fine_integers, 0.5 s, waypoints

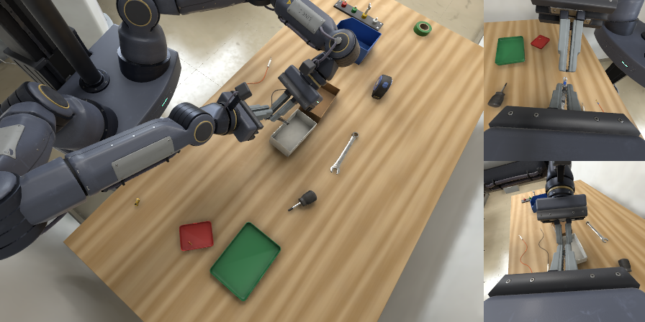R 510 72 209, 43 74 -51, 86 -50 0, 4. L 526 98 168, -38 -66 -64, -87 50 0, 9. Camera 593 -285 772, -12 35 -93, 89 45 5
51034,7166,20892,-20532,-11814,-11692,380,52583,9774,16759,11683,-20159,5389,866

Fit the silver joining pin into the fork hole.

51496,7839,20335,-20709,-11360,-11502,0,52575,9779,16776,11683,-20163,5388,0
